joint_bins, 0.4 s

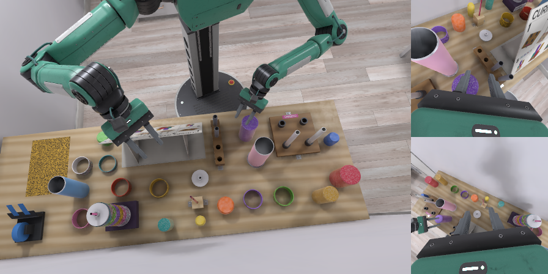R joints 66 72 -37 113 -95 87 16, 574 -403 1361, 54 20 -82, 34 -94 0, 43. L joints 43 28 -74 116 -143 62 21, 474 -48 995, 30 -54 -79, -87 -50 1, 43. Torso joints 819. Base. Camera 811 -320 1975, -31 9 -95, 40 92 -4

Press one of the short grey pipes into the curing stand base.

128 128 128 128 128 128 129 101 122 81 114 120 102 189 173 99 128 128 128 128
